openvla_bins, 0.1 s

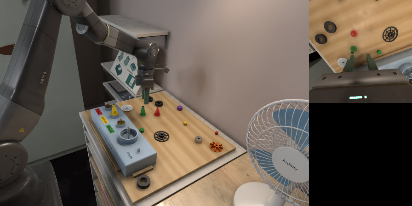R -42 -18 902, -5 86 51, 23 51 -83, 37. Base. Camera 1464, 5 -85 -52

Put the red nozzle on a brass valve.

140 130 139 128 128 128 85 128 128 128
